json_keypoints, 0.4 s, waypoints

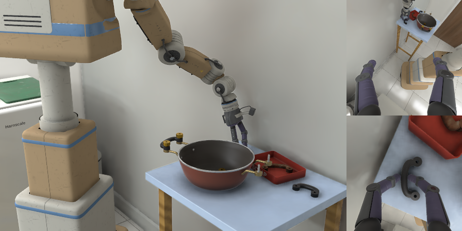R 311 -565 816, -6 -34 -94, -98 18 0, 15, tips 0 -16 146, 0 15 146. L 360 98 1158, -9 -75 -66, -98 -5 19, 126, tips 0 75 146, 0 -74 147. Base. Camera -1151 -808 1459, 89 31 -33, 33 -94 -1
{"right": {"points": [318.2, -523.3, 928.7, 328.3, -567.7, 816.3, 293.5, -561.4, 816.2], "thumb": [0.0, -16.4, 145.8], "index": [0.0, 15.5, 146.4]}, "left": {"points": [371.5, 187.6, 1236.9, 288.6, 94.8, 1171.8, 431.8, 101.5, 1143.7], "thumb": [0.0, 74.6, 146.0], "index": [0.0, -74.1, 146.5]}, "base": [0.0, 0.0, 0.000]}

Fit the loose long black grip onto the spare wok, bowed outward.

{"right": {"points": [317.5, -522.6, 929.2, 319.8, -565.1, 816.5, 300.1, -561.6, 816.6], "thumb": [0.0, -3.0, 140.4], "index": [0.0, -4.7, 137.9]}, "left": {"points": [371.4, 187.3, 1237.1, 288.5, 94.5, 1171.8, 431.8, 101.2, 1143.9]}, "base": [0.8, 0.0, 0.001]}
